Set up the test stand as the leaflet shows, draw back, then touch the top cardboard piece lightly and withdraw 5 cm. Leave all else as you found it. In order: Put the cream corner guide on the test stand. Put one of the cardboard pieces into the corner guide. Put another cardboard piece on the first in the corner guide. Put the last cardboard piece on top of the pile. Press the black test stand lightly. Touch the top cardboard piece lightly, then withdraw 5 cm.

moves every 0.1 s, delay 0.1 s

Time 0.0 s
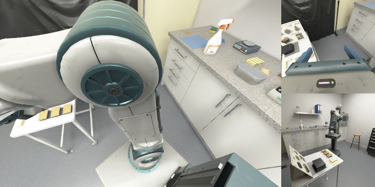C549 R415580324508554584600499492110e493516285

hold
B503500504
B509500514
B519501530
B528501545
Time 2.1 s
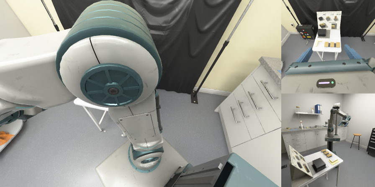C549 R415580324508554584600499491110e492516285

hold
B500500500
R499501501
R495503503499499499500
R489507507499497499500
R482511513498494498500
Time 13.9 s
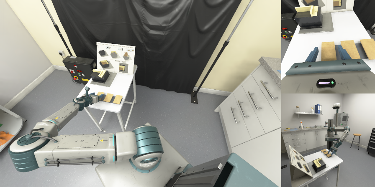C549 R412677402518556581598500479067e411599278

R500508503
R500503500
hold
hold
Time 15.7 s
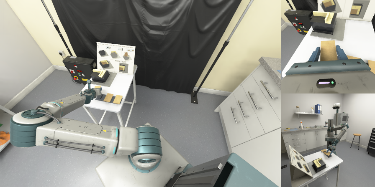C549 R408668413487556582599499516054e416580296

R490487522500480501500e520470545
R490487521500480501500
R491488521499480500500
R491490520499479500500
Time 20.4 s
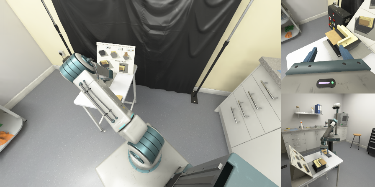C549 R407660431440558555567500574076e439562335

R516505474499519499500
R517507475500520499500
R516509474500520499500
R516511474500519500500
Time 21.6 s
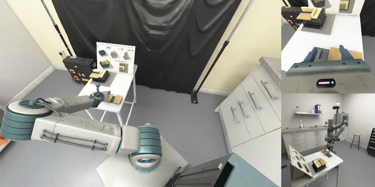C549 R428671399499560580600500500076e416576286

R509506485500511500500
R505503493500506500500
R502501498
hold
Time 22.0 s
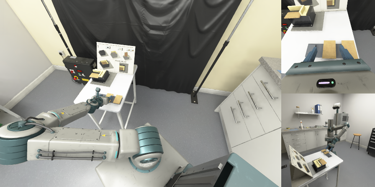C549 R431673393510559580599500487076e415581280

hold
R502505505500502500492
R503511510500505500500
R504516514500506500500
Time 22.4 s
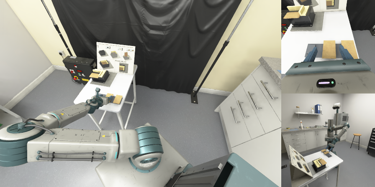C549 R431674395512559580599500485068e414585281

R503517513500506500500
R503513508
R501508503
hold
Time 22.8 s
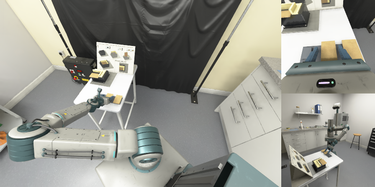C549 R433680399517559579598500479068e412591284

hold
hold
R501500500500500500483
hold
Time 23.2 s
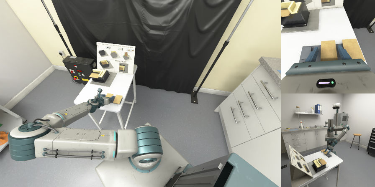C549 R432680399517559579598500479068e412591284

hold
hold
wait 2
R499492501500497500500
R497483503500493500500
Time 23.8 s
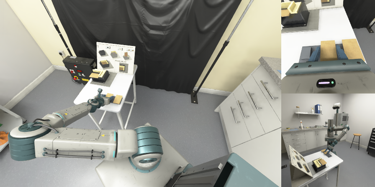C549 R433680399517559579598500479054e412590284

R492478509499487500500
R487478515499483500500
R482481521500481500500e516462536
R480485524500480500500e517468540
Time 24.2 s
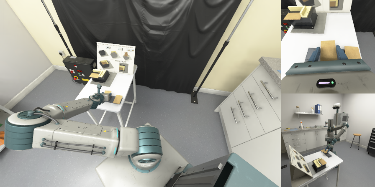C549 R429672403502560580600499498054e417575294

R479486525500480501500
R479486525500480501500
R478486524500480501500
R478487524500479500500
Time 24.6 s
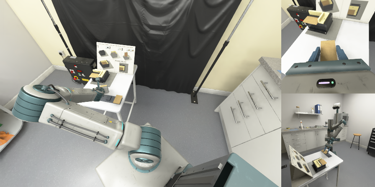C549 R420666414479559578597499526054e425565310

R479488524499479500500
R480490523499480501500
R481494522500480501500
R482498520500480500500
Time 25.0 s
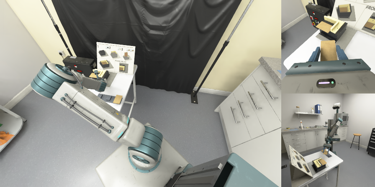C549 R411661423458559569585500552054e435560326

R483500520500480500500
R483500520499480501500
R483501520499480501500
R483501519500480500500
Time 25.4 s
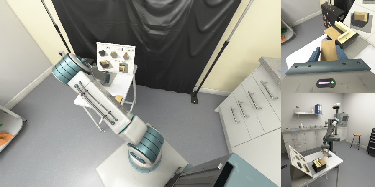C549 R404661432440559554567500574054e443563340

R483501519500480500500
R484500518500481500500
R489501515500485500500
R492501510500489500500
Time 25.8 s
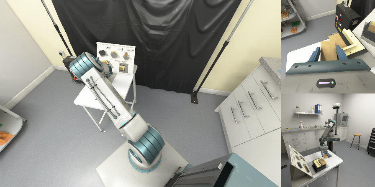C549 R398661438429560538547499588054e446569349

R496500505
hold
R500499500500500501500
R500500500
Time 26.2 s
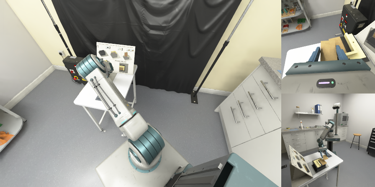C549 R396661441426560531538499593054e448573353

hold
R499500501500499500500
R495500504500497500500
R490501508500494500500
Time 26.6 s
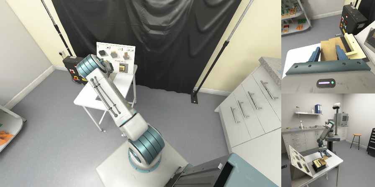C549 R396661441425559530537500593054e448574353

R485502514500490500500
R484504519500488500500
R492508520500491500500
R500511517500495500500
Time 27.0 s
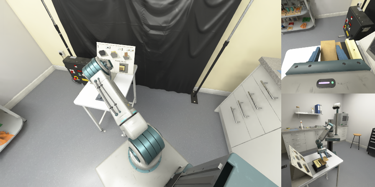C549 R390663447422560519523500597054e451587361

R505511513
R506510510
R504507506
R502503503500500500505
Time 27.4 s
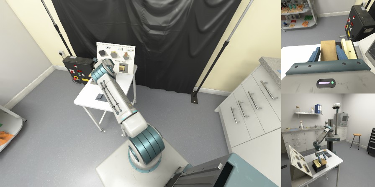C549 R391667452422560517521500598054e454594365

hold
hold
hold
R502494499
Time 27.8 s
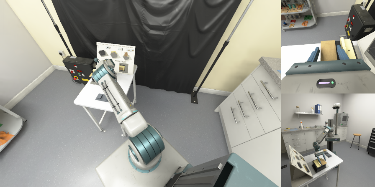C549 R392668453422560517521500598059e454594365

R504488498500501500500
R509482494500504500500
R514482488500507500517
R520488480500512500500
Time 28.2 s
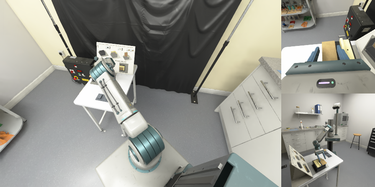C549 R395662450422560521526500597061e453584362

R523495474500516500500
R524499471500518499500
R524499471499519499500
R524500472499519498500
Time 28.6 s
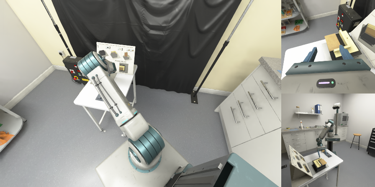C549 R405660440430560539549500587076e450567350

R524500473499519498500
R524500473499519498500
R525500473499519499500
R525502473499519499500
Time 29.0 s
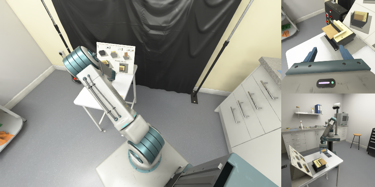C549 R415660428444561556571500571076e446557338

R525505473499519499500
R525508473499519499500
R526510473500519499500
R526510473500519499500
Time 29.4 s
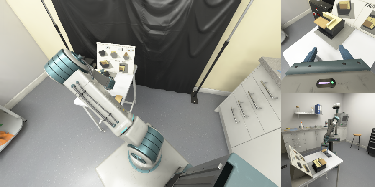C549 R425662418459563566585500552076e441554329

R525510472500519499500
R526510472500520500500
R526511472501520500500
R526511473501520499500
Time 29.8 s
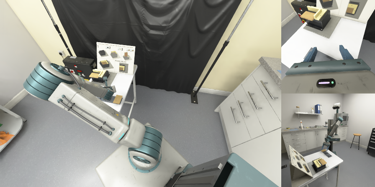C549 R437667405482563576597500524076e430559313

R525510472500519499500
R525510471500519500500
R525510473500518500500e485517468
R519509478500515499500e489515474
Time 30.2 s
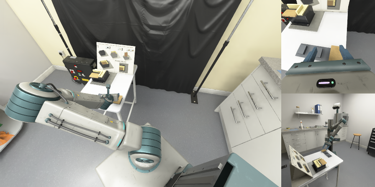C549 R447671393502563578600500497076e423565299

R514506485500511499500
R507502492
R503501498500502500500
hold
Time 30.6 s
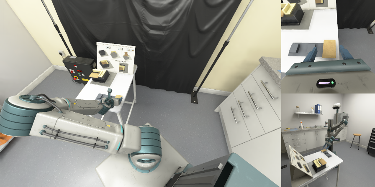C549 R451672389510563577599500487076e421567294

hold
R500505504500502500492
R502510509500504500500
R504515513500506500500
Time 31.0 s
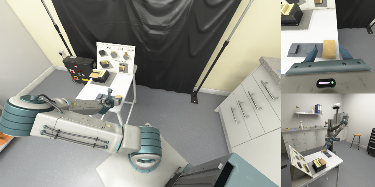C549 R451675391512563577599500484068e420570295

R505517513500506500500
R502514509500504500500
R501508504
R500503501
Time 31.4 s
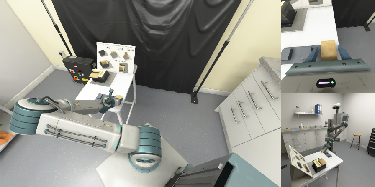C549 R453680395517563576598500479068e417577298

hold
hold
R500500500500500500483
hold
hold
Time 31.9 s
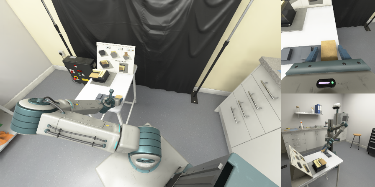C549 R452680395517563576598500479055e417577298

hold
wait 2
R499491500500497500500
R497483502500493500500
R489478510500487500500
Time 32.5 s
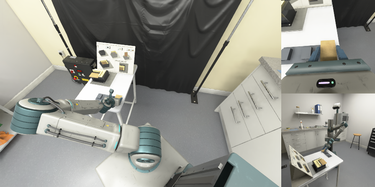C549 R452678395515563577598500481054e419573299

R480478518500483500500
R473481524500481500500e520472527
R469484526500480501500
R467487527500480501500
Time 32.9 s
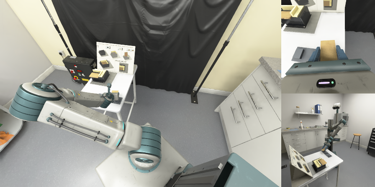C549 R444670403497563578600499505054e426562309

R467487527500480501500
R467487526500480500500
R468487527500480500500
R467488526500480501500
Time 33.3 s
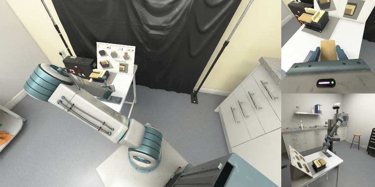C549 R430665413475563574594499533054e434557320

R469490525500480501500e527491534
R471493524500480500500e526495535
R473497523499480500500e523501534
R472500522499480501500
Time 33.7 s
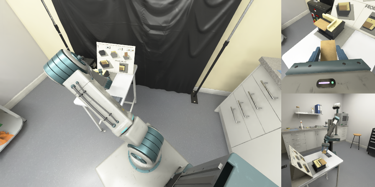C549 R417661424455562564582499558054e444555334

R473501522500480501500
R473501522500480500500
R474500521500480500500
R474501521499480501500
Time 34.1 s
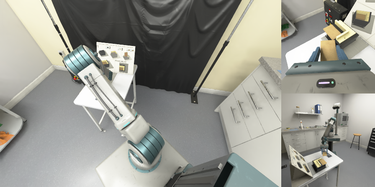C549 R406661433439563549562499578054e450560346

R476501520499481501500
R481502516500485500500
R487501510500489500500
R493500505500494500500
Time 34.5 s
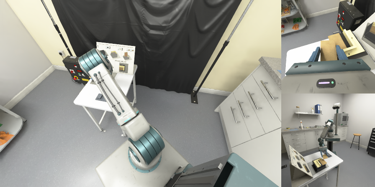C549 R397661440429563532541499591054e453570355

hold
hold
R500500500
R499500501
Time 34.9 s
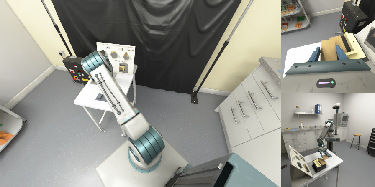C549 R396661441428563530538499593054e453570355

R495500504500497500500
R490500508500493500500
R485501515500489501500
R484502519500488501500
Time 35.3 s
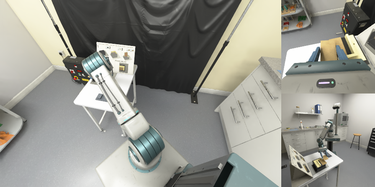C549 R393661443426563525532500595054e453577359

R492506519500491500500
R500509517500495500500
R505510514
R505509511
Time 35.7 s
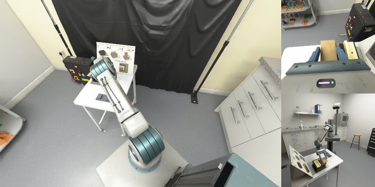C549 R390664451424563516521500598054e456589365

R504506506
R502503502500500500505
hold
hold
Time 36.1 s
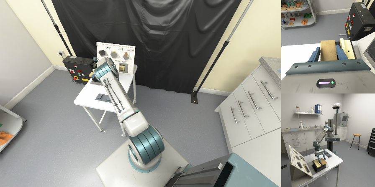C549 R392666453424563516520500598059e457592366

hold
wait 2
R500499499504500499500
R500498498508500498500
R498497496513500498500
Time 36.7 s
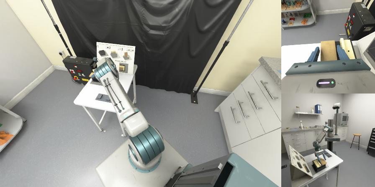C549 R392666453424563518521496598059e455589365

R498498496517500497500
R499501496519501496500
R499502496518501495500
R499502500515500496500
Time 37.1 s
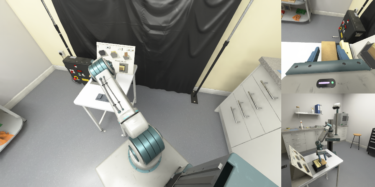C549 R391666451427560531521476595059e453583361

R500501504511500497500
R502500508
R503499509
R503498511
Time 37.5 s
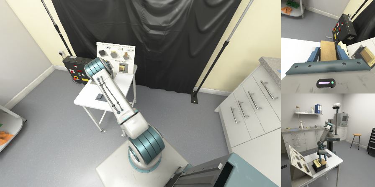C549 R391666453429558541520460589059e452581360

R502497510
R502497507
R501498504
hold
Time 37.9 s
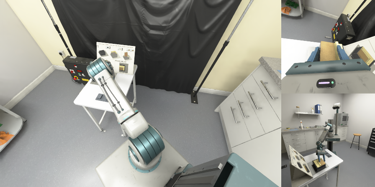C549 R392665457429558541520460590059e452583361

R500500501
hold
hold
R500498498
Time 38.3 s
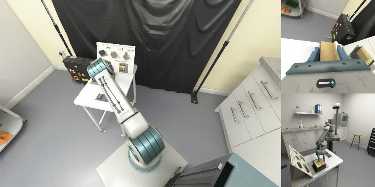C549 R392665457429558541520460590059e453583361

R499495495
R500485490500501501500
R501477487500503501540
R503473487499507502540
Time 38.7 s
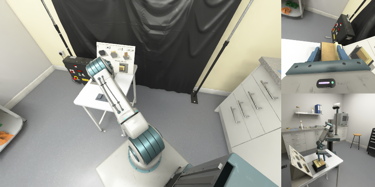C549 R392661454429557542521460589059e452577358

R505476489497512503540
R507479491496515504515
R508480491496517505500
R508482491496517505500
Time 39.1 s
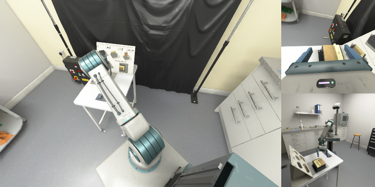C549 R395652450435556552538465586110e452565350

R508483491495517505500
R508483492495518505500
R509482492496518505500
R508482490496518505500
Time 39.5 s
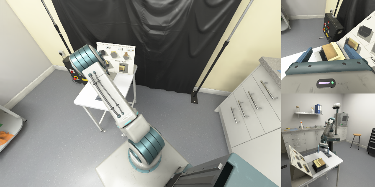C549 R398644446445555563561475575110e449556342

R509482490496518505500
R509483491496518504500
R509483491496517504500
R509482491496517505500
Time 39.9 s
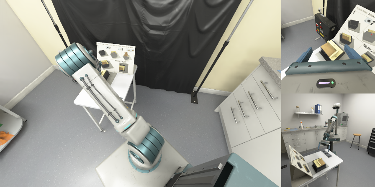C549 R402637442459555572580484558110e446551331

R509483491496517505500
R506487493496514504500
R504491495498509502500
R503495498499505501500
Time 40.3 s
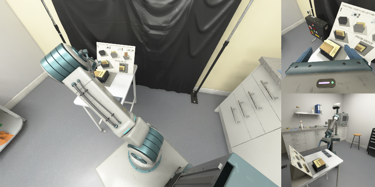C549 R405631439471557577591492541110e444548324

hold
hold
hold
R500506504500503500500
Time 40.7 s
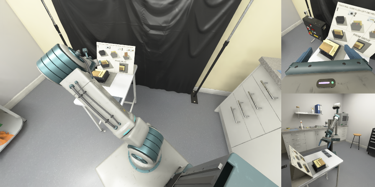C549 R405630439473557577592493538110e444548323

R501512508500507501500
R502522513500513502500
R504526516501517502500
R504530517501520502500
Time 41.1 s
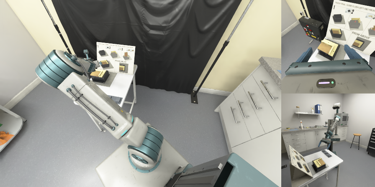C549 R406636442482557580596495526110e434559323

R504530518501520502500
R505530518501520503500
R505530518501520503500
R504529516501518502500
